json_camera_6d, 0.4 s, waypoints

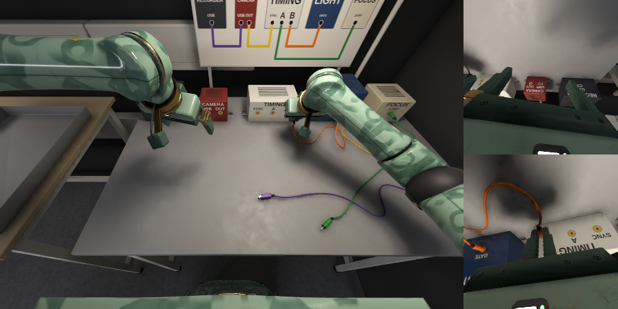R 220 -129 611, 2 10 99, -100 0 2, 10. L -112 -76 446, 10 23 97, -97 -21 15, 110. Base. Head 0 52. Camera 463, 0 -61 -79
{"right": {"position": [0.220, -0.129, 0.611], "rotation": [0.002, 0.995, -0.101, -1.000, 0.004, 0.022], "gripper": 0.010}, "left": {"position": [-0.112, -0.076, 0.446], "rotation": [-0.238, 0.951, -0.199, -0.966, -0.210, 0.153], "gripper": 0.110}, "base": [0.000, 0.000, 0.000], "head": [0.001, 0.909]}

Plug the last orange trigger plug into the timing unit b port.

{"right": {"position": [0.211, -0.130, 0.616], "rotation": [0.001, 0.995, -0.099, -1.000, 0.003, 0.020], "gripper": 0.000}, "left": {"position": [-0.112, -0.076, 0.446], "rotation": [-0.238, 0.951, -0.199, -0.966, -0.210, 0.153], "gripper": 0.110}, "base": [0.000, 0.000, 0.000], "head": [0.001, 0.909]}
